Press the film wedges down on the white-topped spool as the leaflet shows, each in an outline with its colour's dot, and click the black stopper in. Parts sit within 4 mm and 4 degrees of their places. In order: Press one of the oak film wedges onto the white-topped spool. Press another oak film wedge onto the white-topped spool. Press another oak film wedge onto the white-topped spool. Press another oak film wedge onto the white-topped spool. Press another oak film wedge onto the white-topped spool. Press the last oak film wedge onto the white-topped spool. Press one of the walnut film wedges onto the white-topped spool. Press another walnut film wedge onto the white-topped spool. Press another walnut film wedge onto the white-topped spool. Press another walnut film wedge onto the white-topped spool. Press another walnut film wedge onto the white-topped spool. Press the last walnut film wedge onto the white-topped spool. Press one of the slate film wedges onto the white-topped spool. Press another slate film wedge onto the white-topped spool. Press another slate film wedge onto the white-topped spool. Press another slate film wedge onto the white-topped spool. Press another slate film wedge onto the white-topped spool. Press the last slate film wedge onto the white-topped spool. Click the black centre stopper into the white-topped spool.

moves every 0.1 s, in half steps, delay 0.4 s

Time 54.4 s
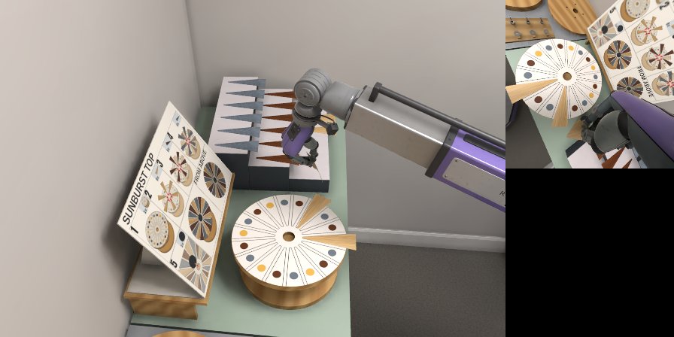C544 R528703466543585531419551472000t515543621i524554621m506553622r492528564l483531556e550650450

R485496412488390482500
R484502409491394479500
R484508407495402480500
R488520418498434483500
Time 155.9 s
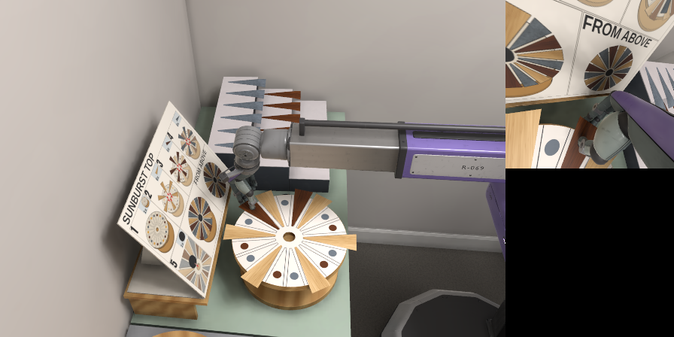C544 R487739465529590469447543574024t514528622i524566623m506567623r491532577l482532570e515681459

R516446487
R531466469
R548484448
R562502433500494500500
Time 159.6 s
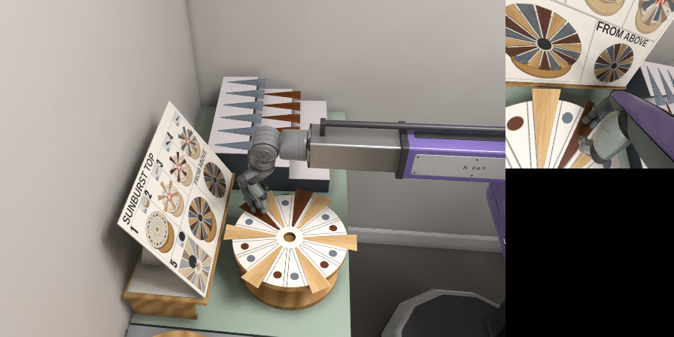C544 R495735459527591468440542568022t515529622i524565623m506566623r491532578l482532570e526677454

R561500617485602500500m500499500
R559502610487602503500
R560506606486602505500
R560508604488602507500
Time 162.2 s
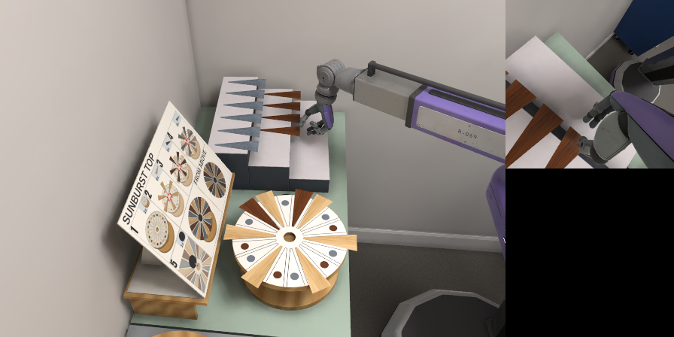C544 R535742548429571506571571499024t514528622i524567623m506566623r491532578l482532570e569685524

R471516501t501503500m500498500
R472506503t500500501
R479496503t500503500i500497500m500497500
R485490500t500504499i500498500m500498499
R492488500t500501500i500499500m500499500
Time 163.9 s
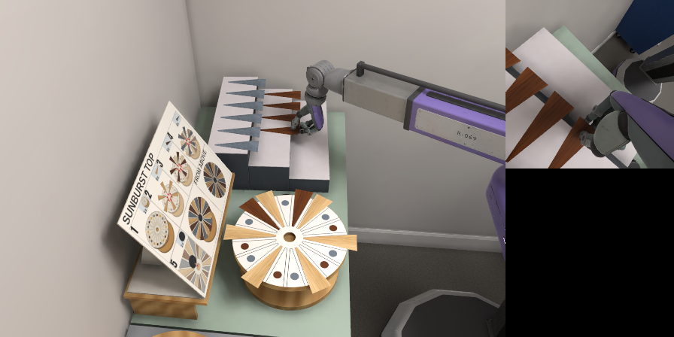C544 R527742549429571506571571499005t516538622i524560622m506556623r491531579l482532571e561685525

Rt501510496i499497499m499494497r500499496l501500498
Rt502516493i498495498m499492495l502499496
Rm499491496r500499496
Ri499495498r500499496l502499496
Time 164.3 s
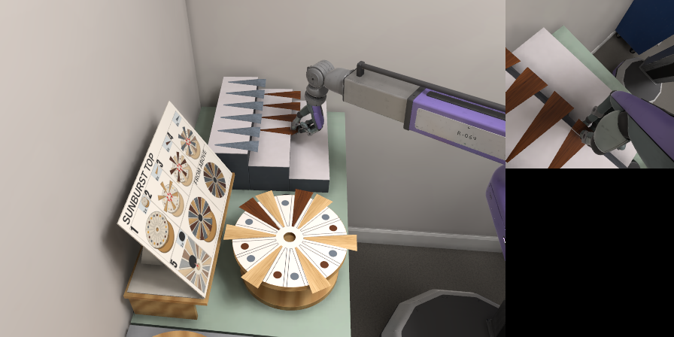C544 R527742549429571506571571499000t515539622i524554621m506552624r491531578l482532571e561685525

Rr500499496l501499496
Rr500499496l501499496
Rr500499496l501500496
Rr500499496l501500497
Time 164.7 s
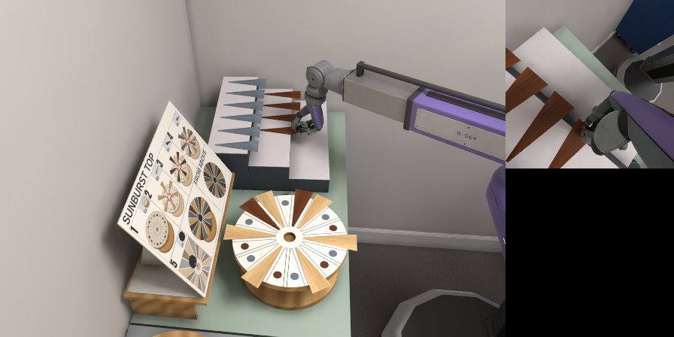C544 R527742549429571506571571499000t515541621i523553620m506552623r492530575l483531567e561686525

Rt501513495r500499496l501500497
R500490500r500499496
R496478499
R488464499r500500497l500501499
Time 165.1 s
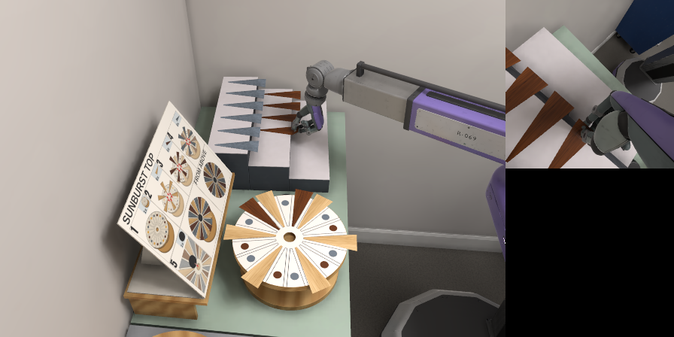C544 R527742549429571506571571499000t515541621i523553620m506551623r492529570l483530561e561686525

R481452501
R477442502
R477434500m499490494r500500497l500501499
R479430501
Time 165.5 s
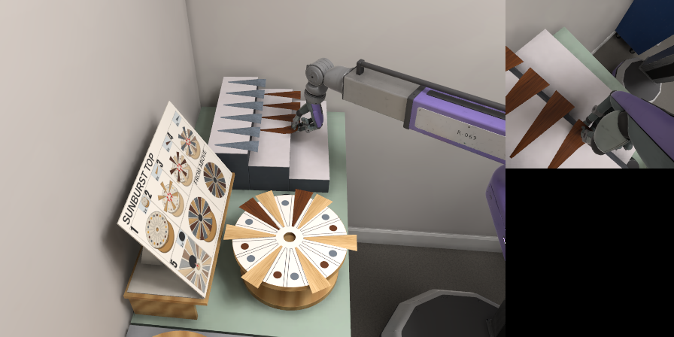C544 R526740549429571506571571499000t515541622i523553620m506551623r492528567l483530558e561684525

R481430501
R489426501
R500422500i499494498m500492496r500501499l501500501
R504438499
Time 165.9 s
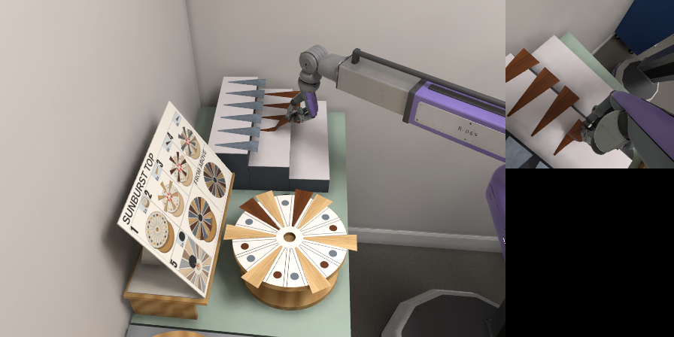C544 R521729549430571506571571499000t515542622i523553620m505552623r492528565l483531557e556675526

R504466499
hold
hold
hold
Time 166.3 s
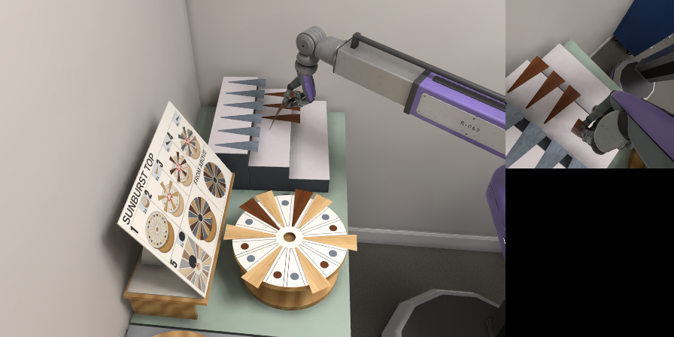C544 R520714549430571506571571499000t515542622i524554621m505551623r492529564l483531556e554663527

hold
R497482472500490498500
R490466442500474498500
R484464409501442494500
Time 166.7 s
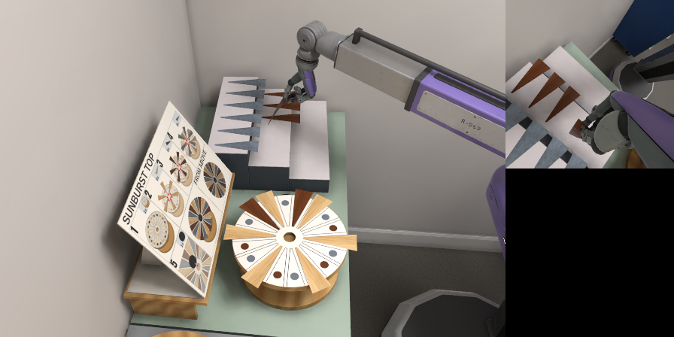C544 R520712549430571506571571499000t515542622i524553621m505551623r493529564l483531556e554659527

R480470392502414490500t500512495
R475476386504396491500
R474482390506392491500
R475488397508390494500
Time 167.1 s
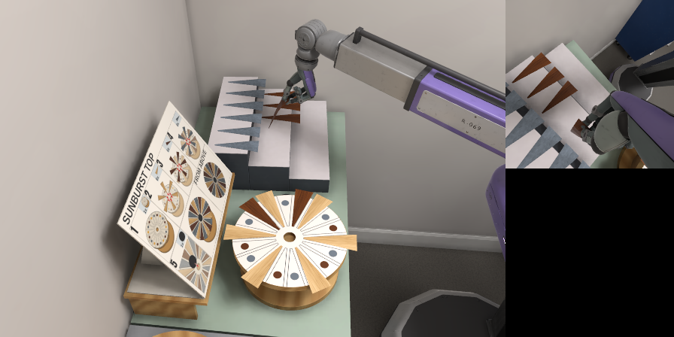C544 R518708542430572498571570508000t515542622i524553621m505551623r493529564l483531556e554657523

R472490398508390494500
R472490398509390496500
R472490398511390499500
R474492398510390501500
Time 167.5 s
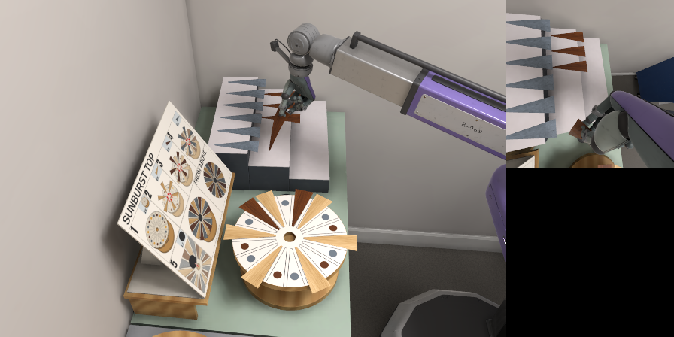C544 R514704518452577458553564556000t515542622i524553621m505551623r493529564l483531556e548652509

R475494397510392502500
R475494395509392504500
R476496391507392506500
R475496386506390508500t500512495i498493498
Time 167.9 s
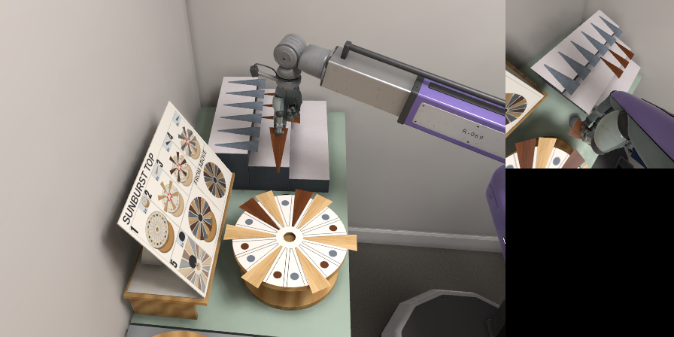C544 R510703497495582442498558582000t515542622i524553621m505551623r493529564l483531556e540650494

R478498383504392509500
R478500377501390511500
R479502373501392511500
R479506371499398512500
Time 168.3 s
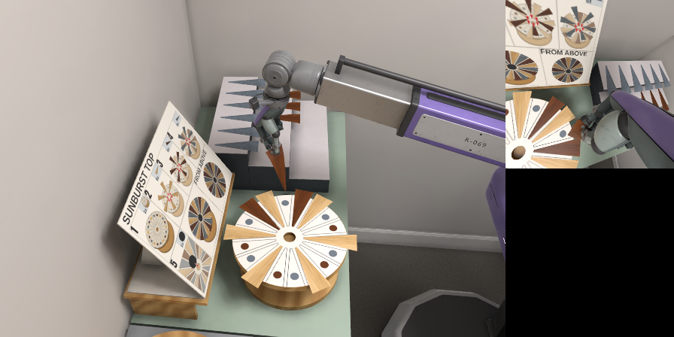C544 R506702475532585459440552561000t515542622i524553621m505551623r493529564l483531556e534650477

R481508380498412510500
R484516401497442505500
R481522427495474503500
R475532459496492501500
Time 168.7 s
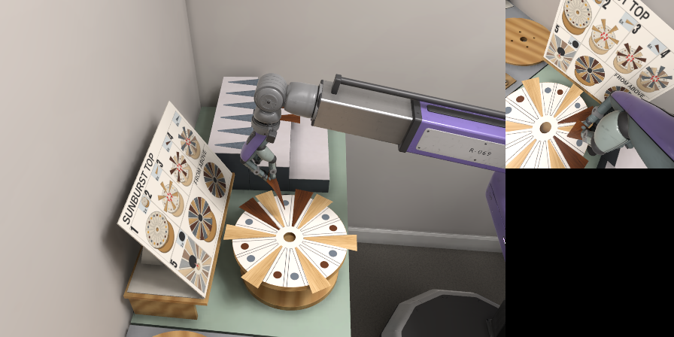C544 R502703452546589493411546503000t515541622i523552620m505551623r493529564l483531556e529650457

R468536481
R461538490
R457534491
R458534493
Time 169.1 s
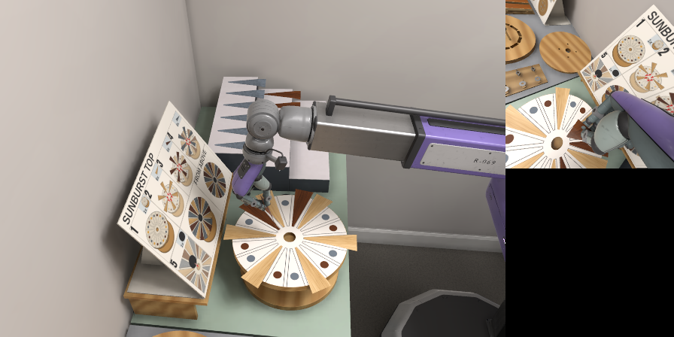C544 R497706434543590507414543471000t515541622i523552620m505551623r493529564l483531556e524653441

R462530494
R474524497
R484514498
R494506500
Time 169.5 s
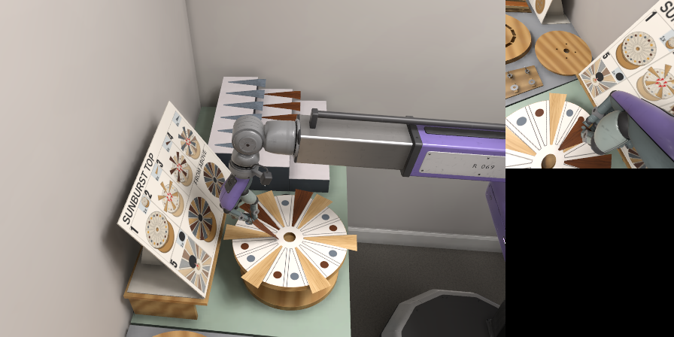C544 R489714431543590507415543471000t515541622i523552620m505551623r493529564l483531556e517659439

Rt499512495m501492496r499500499
hold
hold
Rm499494497
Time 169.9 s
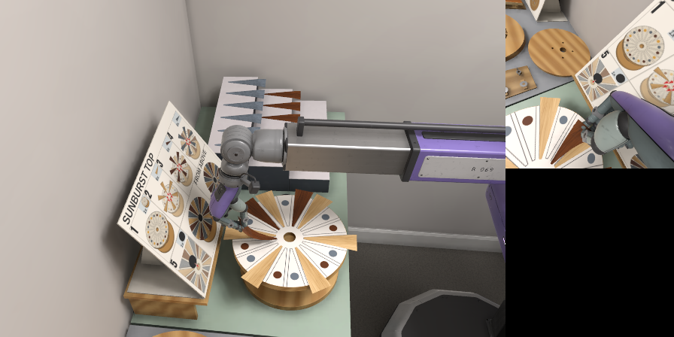C544 R484719430543590507415543471000t515541622i523552620m505551623r493529564l483531556e510664438

hold
R503496503
hold
R503496503
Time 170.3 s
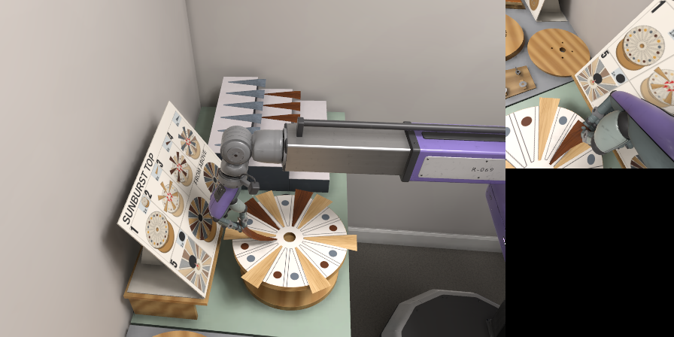C544 R484719430543590507414543471000t514541622i523552620m507551623r492529564l483531556e510664438

hold
hold
R496508499507510504500
R488518497513516505500
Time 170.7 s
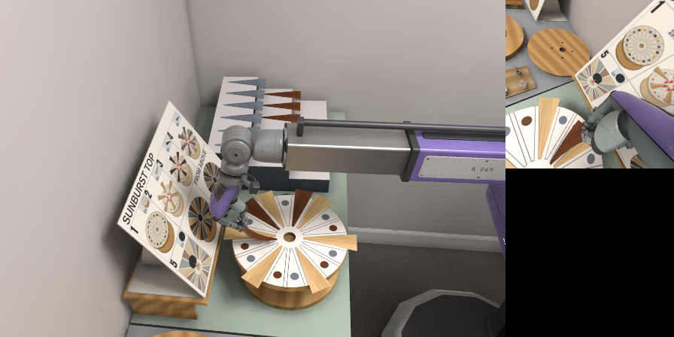C544 R484719430543590507414543471000t514541622i523552620m507552623r492529564l483531556e510664438

R483524494512514503500t500513494i499495498m499493497
R483526496
R486530497
R490530499
R492532500
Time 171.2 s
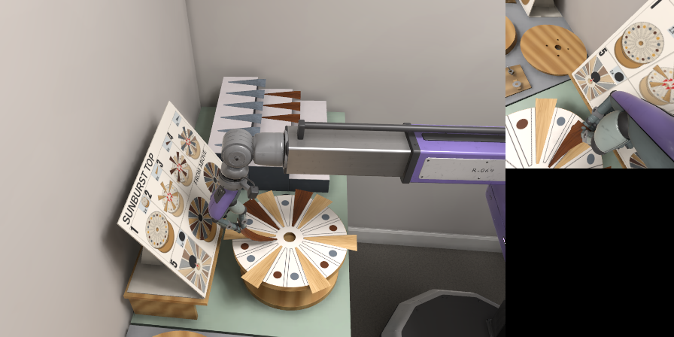C544 R482721430541591508412542477000t514541622i523552620m507552623r492529564l483531556e511665436

R494534500
R492536500
R492532500
R496522501
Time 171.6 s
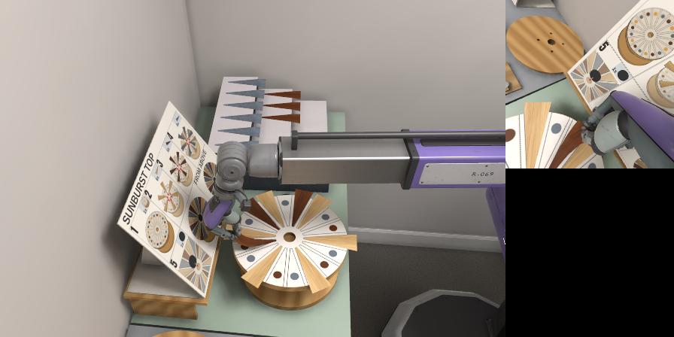C544 R479727429542590509412543481000t514541622i523552620m507552623r492529564l483531556e507670434

Rt501513494
hold
hold
Rt501510496i499497499m499494497r500500499
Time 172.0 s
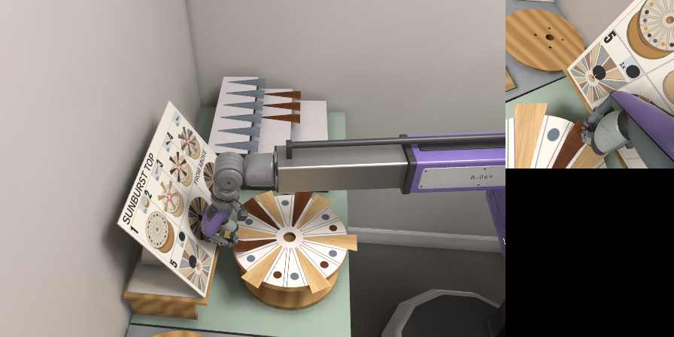C544 R477734429542590509412543481000t514541622i523552620m507552623r492529564l483531556e505677433

Rt500503499i500499500m499498499
Rt500499500i500501500m500501500r499500500l499500500
Rr499500500l499500500
Rt500499500i500501500m500501500r500500499l501500500
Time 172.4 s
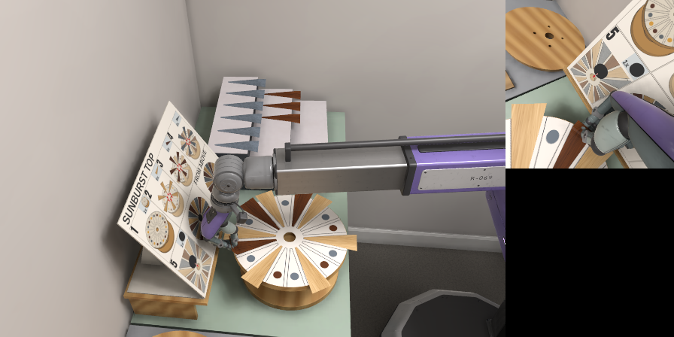C544 R477736429542591509412542481000t515541621i523552620m507552623r492529564l483531556e505678433

R502498500i500501500m500502500r501500500l501500500
Rt500497500i500503501m500504500
Rt500494500i500507502m500510500r500500503l500500502
Rt500491500i501511502m500515499l500500508
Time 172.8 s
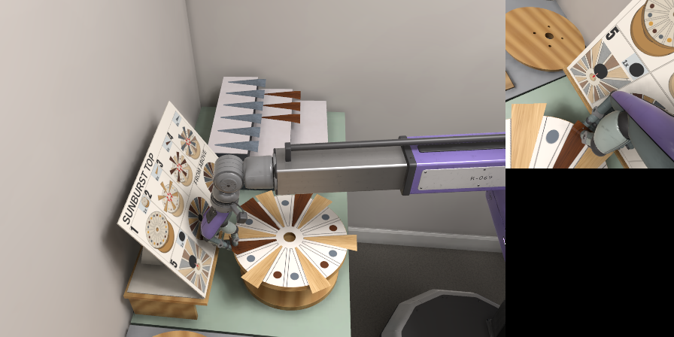C544 R477736429541591509411542481000t515539622i523553621m507553623r491529564l482531556e505678433

Rt500492500i500511501m500515498r499501509l500500510
Rt500496500i500509500m499505499r499501506l500500505
Ri500506500m499499501r499501504l500500505
R504498501499500506500i500504499r500501503l501500504
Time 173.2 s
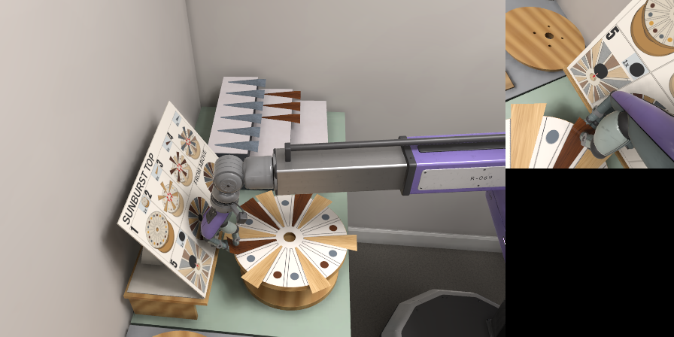C544 R477736429542591509412542481010t515535622i523559622m507560623r492529566l482531557e505678433

R508506502493500535500i500499499r500501503
R514514503487500561500i500496500m500499500r500501503l500501502
R516510504489500551500r500501502l500501502
R507502504l500501502
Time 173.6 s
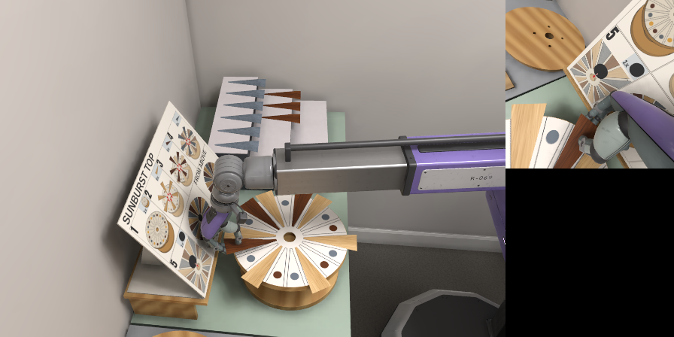C544 R477736428541591509411542481025t515529622i523570623m506568623r491530573l482531566e505678433

R488496499499500506500t501503500i500501500m500498499l500501502
R474488496t501507498i500499499m500495498r500499497l501500499
R478474496t501508498i500498500r500499496l502499496
R492460500t500496501i500499500m500502501r500500501l500501501
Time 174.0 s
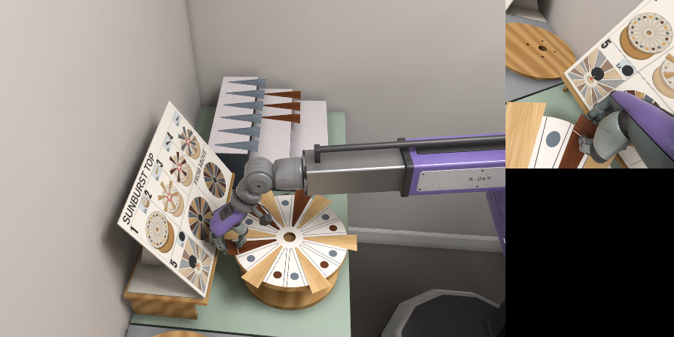C544 R477737429513599503403513479022t515530621i523567623m506567623r492531577l482531569e521683436

R506454501l500501502
R517454504
R539466508l500500502
R563484514501500494500
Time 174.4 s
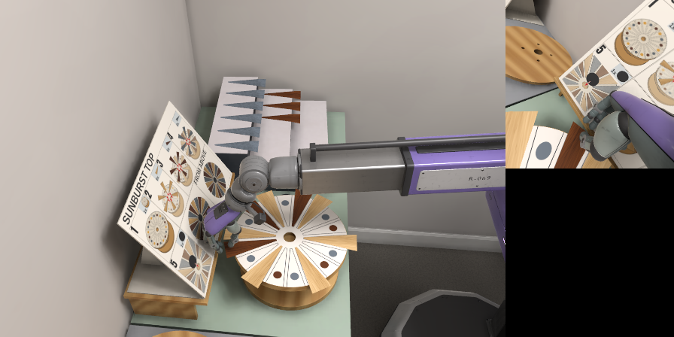C544 R473734428512599503403512479013t516536620i523565623m506562621r492531575l483531567e519681436

R580500518508500467500
R588510520513502441500
R591520517511502449500l500501500
R590528513
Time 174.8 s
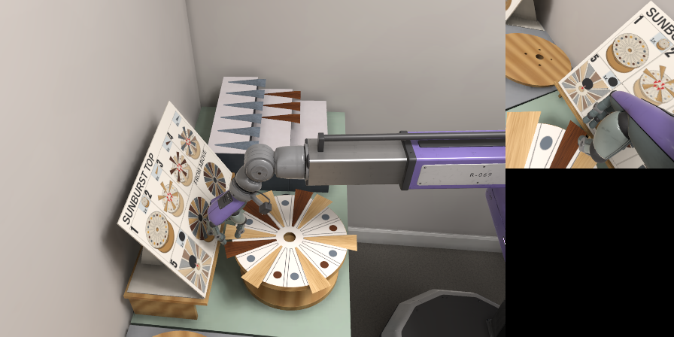C544 R478727429512599503403512479022t515529622i523566623m506566623r492531578l482532570e522674436

R573534506
R547536502
R523524500500500498500
R504506501
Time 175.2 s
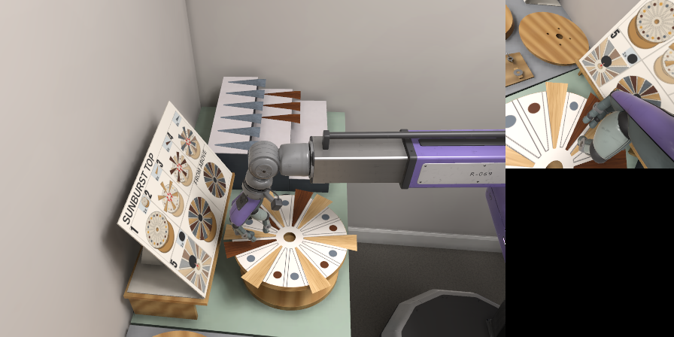C544 R496730432540591509410540481022t515529622i523566623m506566623r492531579l482532570e525673436

R478492498
R455484497i501502501
R462494496
R484510500
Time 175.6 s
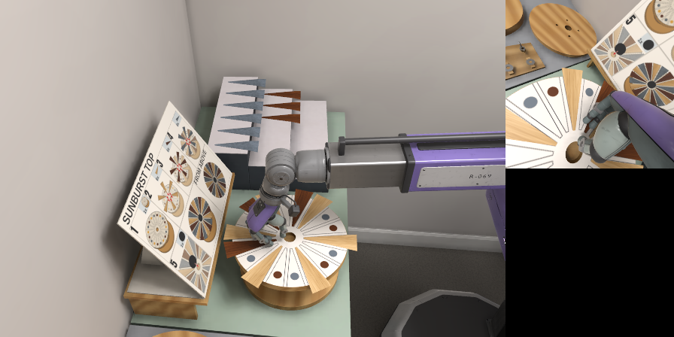C544 R505735433540591509411541482021t515529622i523565623m506565623r492531579l482533570e534678436

R500514502i500499500
R500504502i500501500
R481494501i500502500
R462486503i500503500
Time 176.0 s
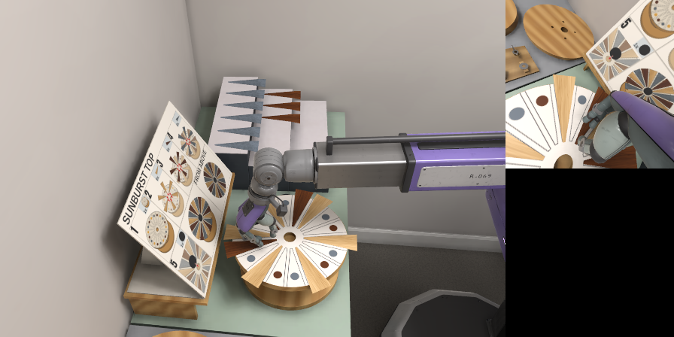C544 R498735432541591509411542482023t515529622i524567623m506566623r492531579l482533570e527676436

R467494502
R487510501i500500499
R500514500i500499500
R500504500
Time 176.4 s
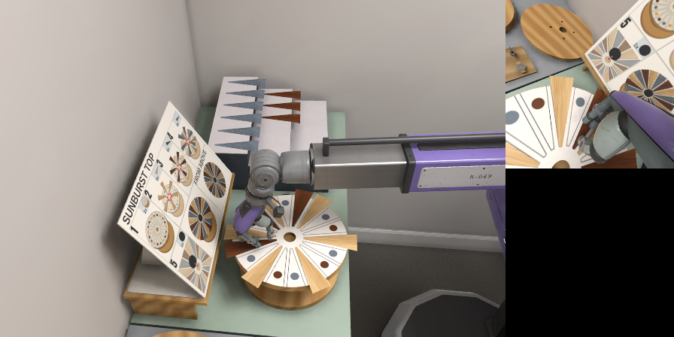C544 R495735432541591509411542482022t515529622i524566623m506566623r492531579l482533570e525677436

R484492498
R470484495i500503501
R472494495
R488510499
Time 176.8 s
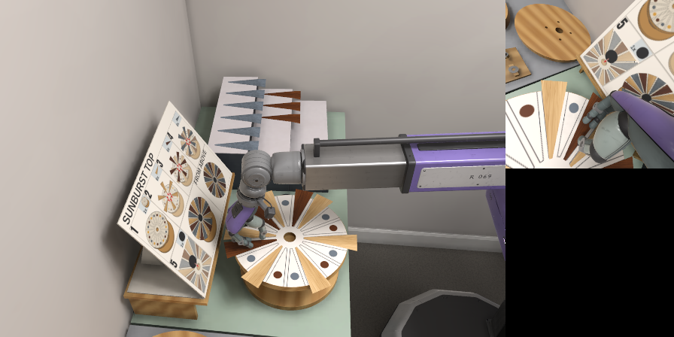C544 R491735432541591509411542482021t515529622i523564623m506565623r492531579l482533570e520678436

R501514502i500499500
Ri500501500
hold
Ri501503500
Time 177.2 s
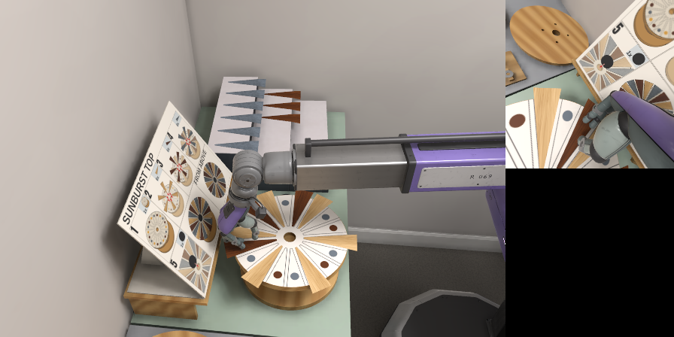C544 R487735431541591509411542482023t515529622i524567623m506566623r492531579l482533570e516676435

Ri501504500
R509492513500502498500i501504499m500502500
R516472533500508498500i501505500
R526458567501526496500i500502500m500501500
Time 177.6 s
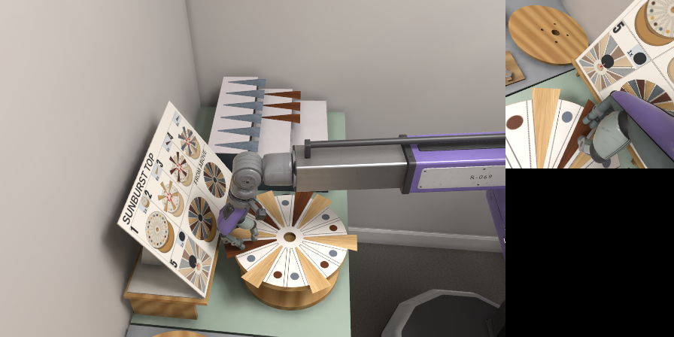C544 R486735431540591509411541482022t515529622i523564623m506566623r492531579l482533570e515678435

R538458603501554494500i500499500
R546470625501578490500
R548480636499592489500i500498500
R550490637499598489500
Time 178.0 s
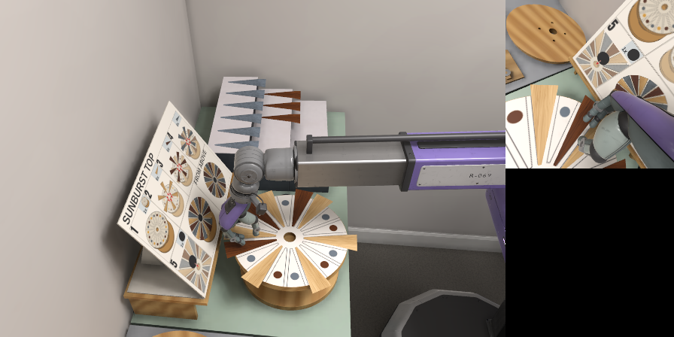C544 R488732435541591508410542485025t515529622i524569623m506567623r492531579l482533570e516676437

R550496635497602489500
R553500633495606488500
R554502629494606490500
R555504625492606492500
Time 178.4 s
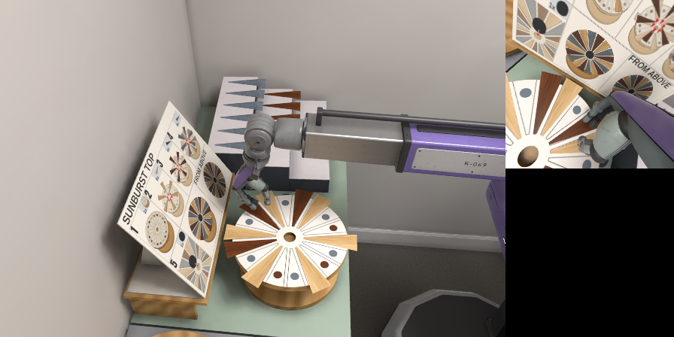C544 R497727458544588483418548533024t515529622i524567623m506567623r492531579l482533570e523670455

R553508623491606494500
R555510623489608495500
R555510617488606497500
R557510618488604499500
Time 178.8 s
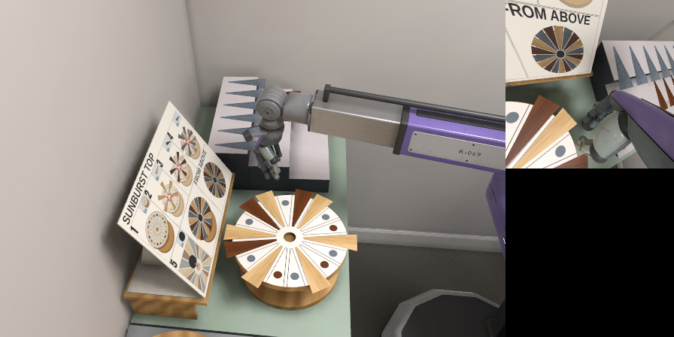C544 R506727483526584452463555575024t515529622i524567623m506567623r492531579l482533570e530670477

R557512616489604501500
R557514618491604504500
R557516618490604506500
R557518618492600506500
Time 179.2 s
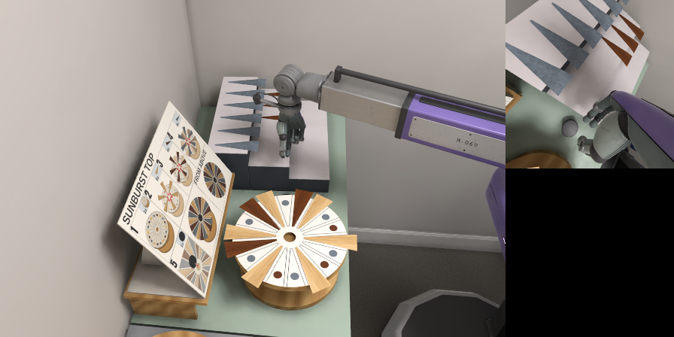C544 R515729507485579440524562575024t515529622i524567623m506567623r492531579l482533570e540672500

R555522617494596507500
R549522614496578507500
R544524610499554506500
R537524596500532502500
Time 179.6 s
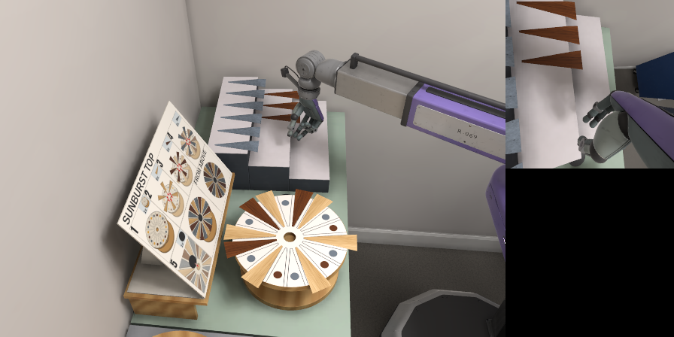C544 R525732532445573460564568536024t515529622i524567623m506567623r492531579l482533570e554675520

R528522575
R518518552
R509514529
R503508511
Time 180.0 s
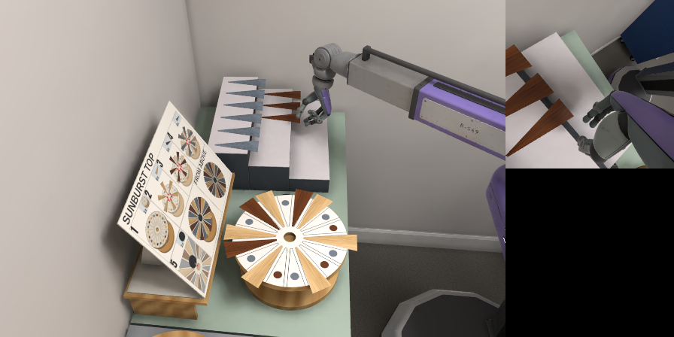C544 R534737556429569488570572501024t515529622i524567623m506567623r492531579l482533570e566680537

R501504502
R500500500
hold
hold
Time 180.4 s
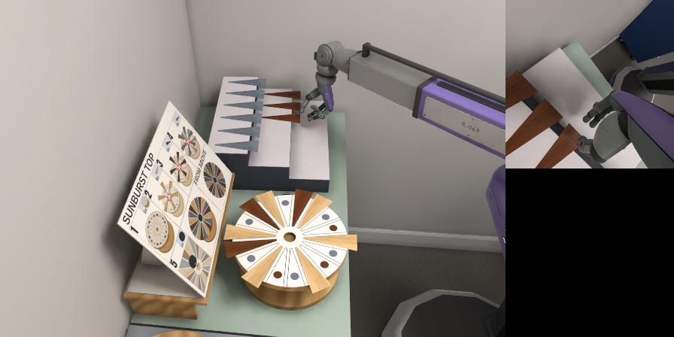C544 R537740565429570491570571499024t515529622i524567623m506567623r492531579l482533570e569684547

hold
hold
hold
R499500496
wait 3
R490510499
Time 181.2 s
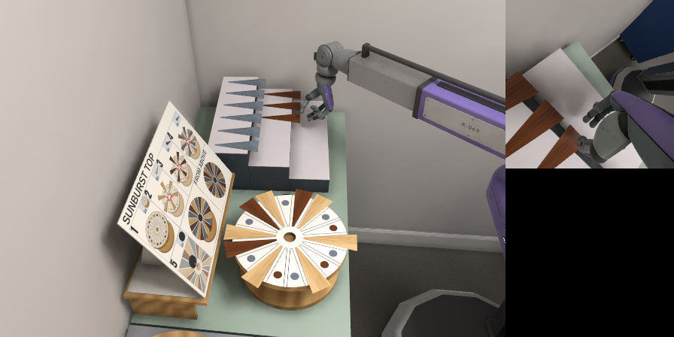C544 R537741566429570491570571499024t515529622i524567623m506567623r492531579l482533570e569684547

R479522501m500499500
R471518501
R471506501t500502500m500498500
R477496500t500503500i500497500m500497500
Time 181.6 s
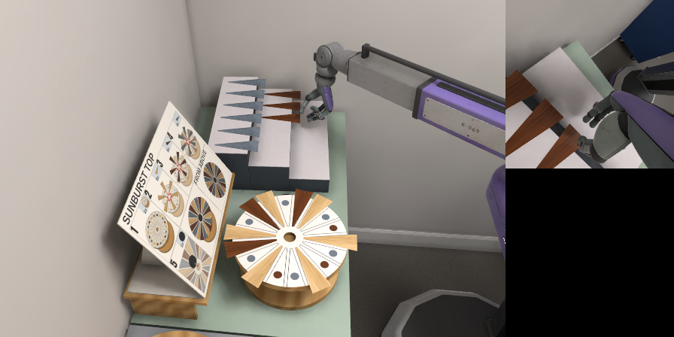C544 R536741565429570491570571499024t515529622i524567623m506567623r492531579l482533570e569684547

R485492500t500505500m500495500
R494488500t500505500i500497500m500495500
R496486499i500497500
Rt500500499i500499500m500499500
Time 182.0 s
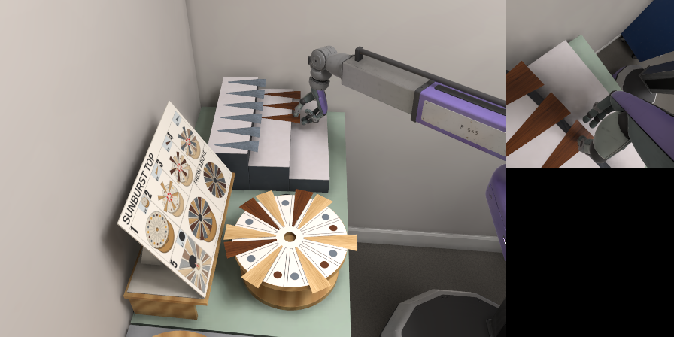C544 R531744565429570491570571499023t515529622i524567623m506566623r492531579l482533570e564687548

Rt500505498i499498500m500497499r500500498l501500499
Rt499500500i499500500m500499500r500500499l501500500
Rt499503500i500496499m500497500l500500501
Rt500502501i500495499m500496500l500500501
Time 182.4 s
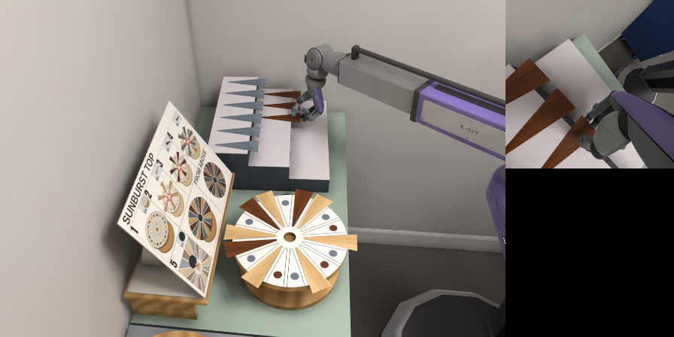C544 R529743566429570491570571499013t516534622i524563623m506561623r492531579l482533570e562686548

Rt500503500i500497499m500495500
Rt500504500m500495500
Rt500504500i500498499m500496500
Ri500496499m500497500
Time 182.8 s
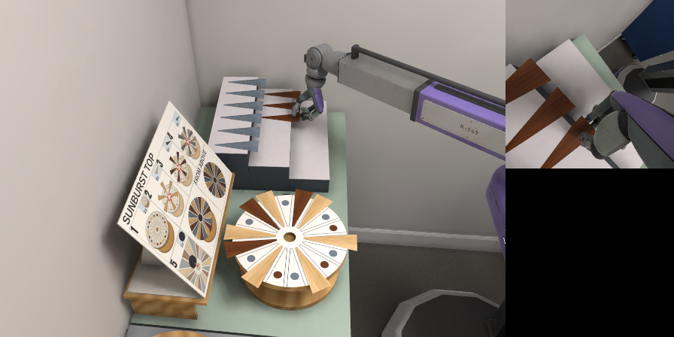C544 R529742566429570491570571499009t515536621i523561623m506559623r492531578l482532570e562685548

Rt500499500i500498500
Ri500503501m500499500
Ri500501500
Ri500497499
